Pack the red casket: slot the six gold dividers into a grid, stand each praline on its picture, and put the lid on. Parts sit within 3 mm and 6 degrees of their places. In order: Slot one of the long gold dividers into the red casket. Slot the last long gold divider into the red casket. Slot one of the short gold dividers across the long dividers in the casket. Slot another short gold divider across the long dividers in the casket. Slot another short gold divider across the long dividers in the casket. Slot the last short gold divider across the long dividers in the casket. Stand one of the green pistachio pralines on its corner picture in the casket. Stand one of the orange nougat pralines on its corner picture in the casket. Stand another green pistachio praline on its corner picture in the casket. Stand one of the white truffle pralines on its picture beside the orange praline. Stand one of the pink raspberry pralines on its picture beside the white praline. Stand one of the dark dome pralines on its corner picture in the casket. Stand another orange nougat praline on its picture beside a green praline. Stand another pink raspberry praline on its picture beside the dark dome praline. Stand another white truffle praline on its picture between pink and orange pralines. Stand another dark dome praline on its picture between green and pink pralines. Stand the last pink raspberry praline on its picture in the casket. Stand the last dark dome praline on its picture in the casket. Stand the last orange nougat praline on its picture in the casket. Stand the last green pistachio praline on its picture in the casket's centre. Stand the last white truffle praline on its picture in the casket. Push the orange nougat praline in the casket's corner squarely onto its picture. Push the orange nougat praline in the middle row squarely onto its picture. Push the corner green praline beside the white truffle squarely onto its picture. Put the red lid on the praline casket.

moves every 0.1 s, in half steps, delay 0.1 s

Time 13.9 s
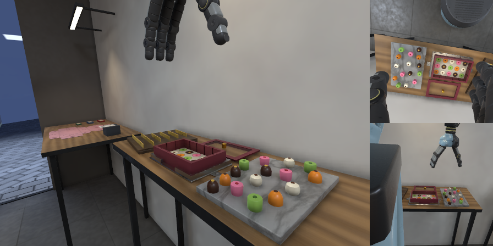C510 R502475350500600500432500573152t500408676i530590678m500590678r470590678e397357340

hold
R496502505500502500500t500503500i500497500m500497500r500497500
R492506511500506500500t500507500i500493500m500493500r500493500
R482512527500512500500t500510500i500490500m500490500r500490500
R473520542500520500500t500510499i500490499m500490499r500490499
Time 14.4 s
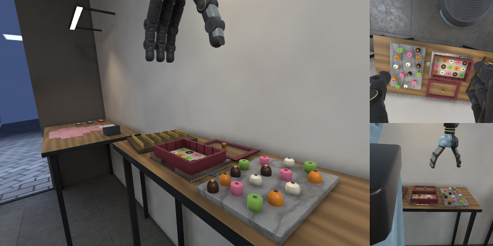C510 R501476351500600500434500575148t500413677i530585679m500585679r470585679e396357341

R463530559502528501500t500509499i500490499m500490499r500490499
R453536572502536501500t500508500i500490500m500490500r500490500
R447542580502542501500t500507500i500490500m500490500r500490500
R445542586502548501500t500507500i500489500m500489500r500489500
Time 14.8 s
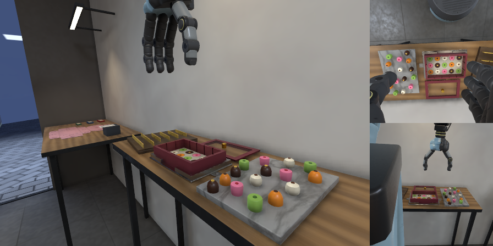C510 R493482364500600501451499587125t500424676i530572678m500572678r470572678e394356344

R444544588503552502500t500507500i500489500m500489500r500489500
R444544588504552501500t500507499i500489500m500489500r500489500
R442544587504552501500t500508499i500489500m500489500r500489500
R442544587503552500500t500509500i500488500m500488500r500488500
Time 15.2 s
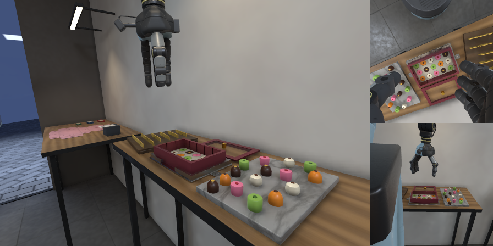C510 R482491382500600502485498599103t500432676i530558678m500558678r470558678e392355350

R442544587503552500500t500509500i500488500m500488500r500488500
R444544588504552501500t500510500i500488500m500488500r500488500
R442542587504554501500t500510500i500488500m500488500r500488500
R445544586503554500500t500510500i500488500m500488500r500488500
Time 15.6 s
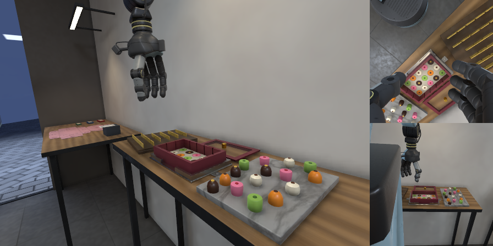C510 R470500400501600504522496597079t500442676i530544678m500544678r470544678e391355356

R444544588504552498500t500510500i500488500m500488500r500488500
R444544588504552498500t500511500i500488500m500488500r500488500
R446540582504552498500t500512500i500489500m500489500r500489500
R449538577503552500500t500512500i500489500m500489500r500489500
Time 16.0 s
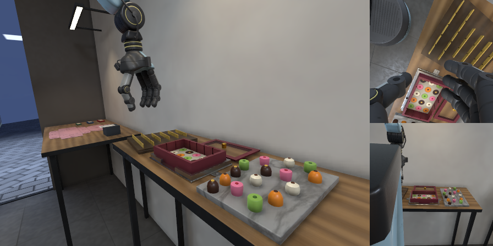C510 R459509418504600505556494582053t500453676i530530678m500530678r470530678e392357364

R455534569503550500500t500512500i500494500m500494500r500494500
R461530561504544498500t500512500i500495500m500495500r500495500
R468524549502536497500t500512500i500495500m500495500r500495500
R474520538501530498500t500512500i500496500m500496500r500496500
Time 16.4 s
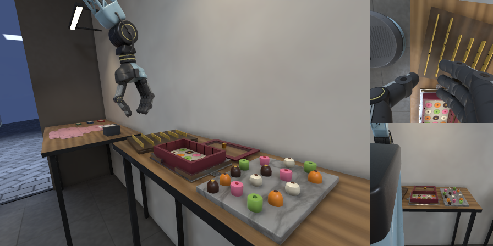C510 R450517431506600505580492559031t500467676i530521678m500521678r470521678e392359375

R481514528500522500500t500505500i500499500m500499500r500499500
R488510519500512500500t500508498i500495499m500495499r500495499
R494504511501506498500t500502500i500499500m500499500r500499500
Rt500505500
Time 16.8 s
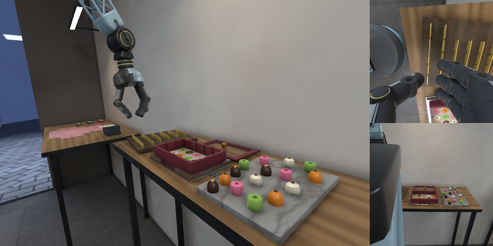C510 R446519437507600503587492548018t500476675i530517678m500517678r470517678e391360381

Rt500505498i500498499m500498499r500498499
Rt500513496i500494498m500494498r500494498
Rt500501500i500501500m500501500r500501500
R499504502t500498502i500503501m500503501r500503501
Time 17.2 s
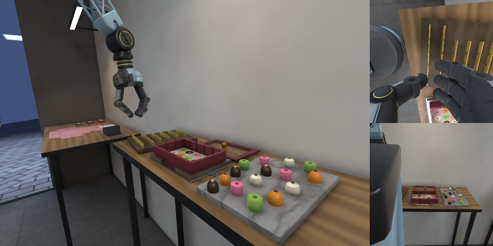C510 R446519437508600504588491547007t500484673i530514677m500514677r470514677e391360381

R496516505
R494536511
R491558518
R489574524
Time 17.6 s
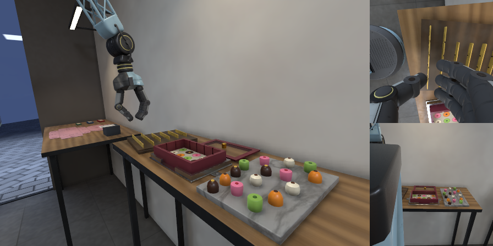C510 R445524438508600504588491547014t500480676i530517678m500517678r470517678e392361384

R490570523502500501500
R491558518
R493538512
R494524508
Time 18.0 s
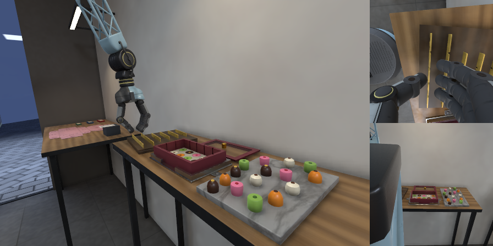C510 R444537443507600504588492547014t500480676i530517678m500517678r470517678e399368394

R498510503
R500504500
R500500500500502500500
hold
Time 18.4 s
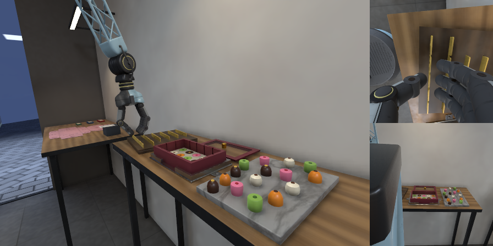C510 R443540443507600505588491547014t500480676i530517678m500517678r470517678e400370397

hold
R501500498
R505504494
R507512488
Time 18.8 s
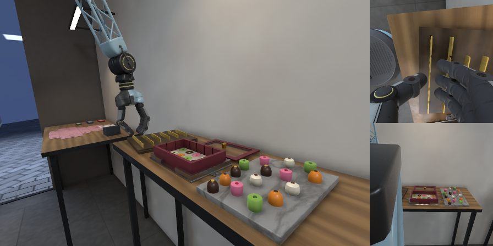C510 R443540443507600504588492546014t500480676i530517678m500517678r470517678e400370397

R509520482
R510524480
R509524482
R505522486t500502500i500499500m500499500r500499500
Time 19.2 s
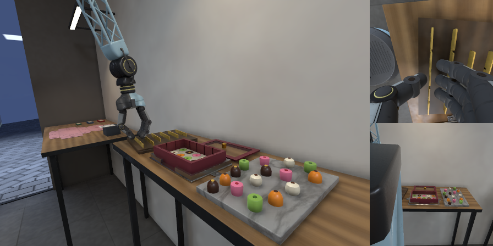C510 R445544440507600504588492546014t500480676i530517678m500517678r470517678e403372397

R503516492t500505500i500495500m500495500r500495500
R501508498
Rt500505500i500495500m500495500r500495500
R500504500t500505500i500495500m500495500r500495500
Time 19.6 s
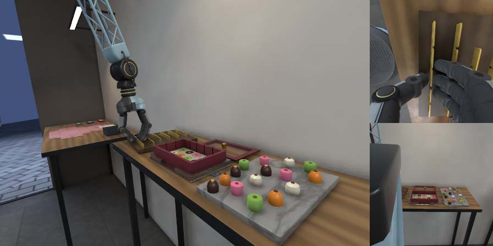C510 R445546439507600504588492547007t500484676i530514678m500514678r470514678e406373398

Rt500505500i500495500m500495500r500495500
Rt500505500i500495500m500495500r500495500
Rt500502499i500499499m500499499r500499499
Rt500505497i500498498m500498498r500498498
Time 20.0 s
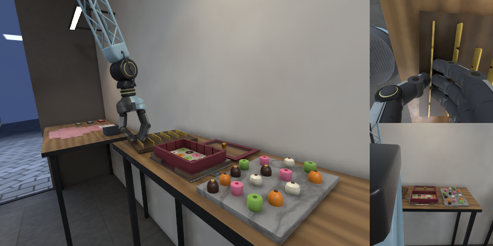C510 R445546439507600504588492546000t500486676i530510679m500510679r470510679e405373398

Rt500509496i500497498m500497498r500497498
R502496501t500509496i500496498m500496498r500496498
R500478500
R506456492m500495498r500495498
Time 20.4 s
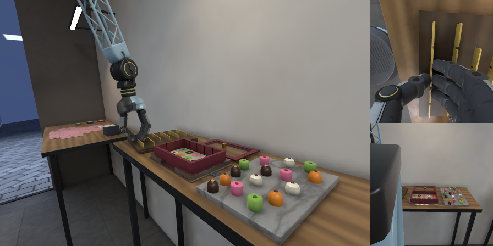C510 R446546439507600504588492546000t500488675i530510678m500510678r470510678e405373398

R518434479
R539436459500498500500
R561462436500494500500
R577490418499492502500
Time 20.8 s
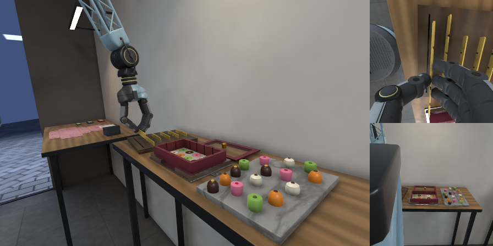C510 R451534433508600505588491547000t500488675i530510678m500510678r470510678e402367389

R585502411499492502500
R585500411500492500500
R585500411500492500500
R585500411500492500500
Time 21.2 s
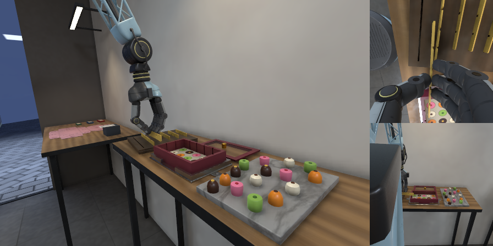C510 R468534415507600505585492552000t500488675i530510678m500510678r470510678e410367377

R583500413500492500500e547514438
R579498415498492499500e544514438
R574500418498492499500e539516445
R569502429500494500500e532516454
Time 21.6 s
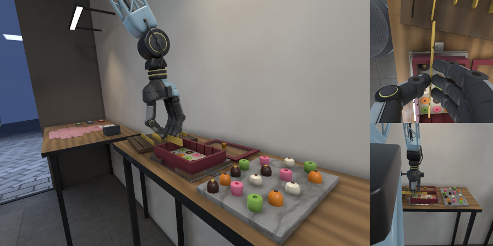C510 R484534397506600505582492557000t500488675i530510678m500510678r470510678e420370364

R556500442
R541500456
R527502470
R516502485
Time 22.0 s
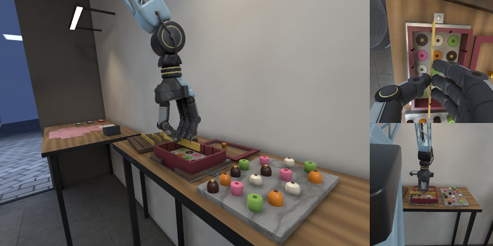C510 R495534386506600505581492559000t500488675i530510678m500510678r470510678e425372356

R508502493
hold
hold
hold
R497508500500498500500
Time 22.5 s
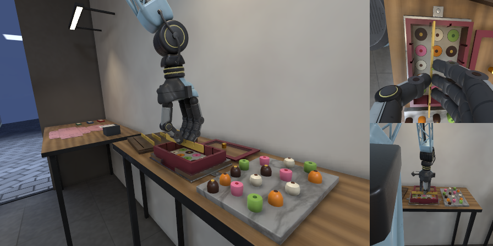C510 R496534385506600505581492559000t500488675i530510678m500510678r470510678e426373355

R496514499
R496516499500498500500
R498510499
hold
